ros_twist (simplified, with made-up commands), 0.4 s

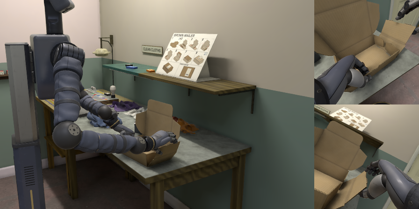R 468 -261 119, 56 39 -73, 73 20 66, 58, tips 14 10 125, 21 83 125, 4 82 125, -12 83 121, -28 85 109. L 362 -57 47, -6 -40 -91, -100 -2 7, 0, tips 16 -39 124, 19 -52 124, 5 -50 124, -12 -47 121, -28 -50 110. Base. Camera -126 -1492 651, 40 89 -24, 91 -41 0

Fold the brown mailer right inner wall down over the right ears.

right_twist: {linear: {x: 0.008, y: 0.050, z: 0.012}, angular: {x: 0.28, y: 0.65, z: -0.51}}
right_gripper: {position: 0.056}
right_thumb: {thumb_x: 0.000, thumb_y: 0.000, thumb_z: 0.000}
right_index: {index_x: 0.000, index_y: 0.000, index_z: 0.000}
right_middle: {middle_x: 0.000, middle_y: 0.000, middle_z: 0.000}
right_ring: {ring_x: 0.000, ring_y: 0.000, ring_z: 0.000}
right_little: {little_x: 0.000, little_y: 0.000, little_z: 0.000}
left_twist: {linear: {x: 0.000, y: 0.000, z: 0.000}, angular: {x: 0.00, y: 0.00, z: 0.00}}
left_gripper: {position: 0.000}
left_thumb: {thumb_x: 0.000, thumb_y: 0.000, thumb_z: 0.000}
left_index: {index_x: 0.000, index_y: 0.000, index_z: 0.000}
left_middle: {middle_x: 0.000, middle_y: 0.000, middle_z: 0.000}
left_ring: {ring_x: 0.000, ring_y: 0.000, ring_z: 0.000}
left_little: {little_x: 0.000, little_y: 0.000, little_z: 0.000}
cmd_vel: {linear: {x: 0.000, y: 0.000}, angular: {z: 0.000}}
